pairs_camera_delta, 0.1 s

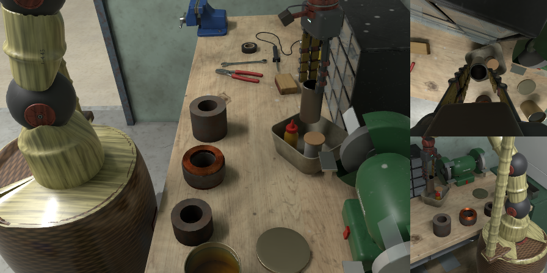R 261 -138 889, 9 77 64, 25 60 -76, 47. Camera 693, -8 -77 -64

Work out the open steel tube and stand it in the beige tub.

position x=+3 y=+33 z=+27 grip=-9
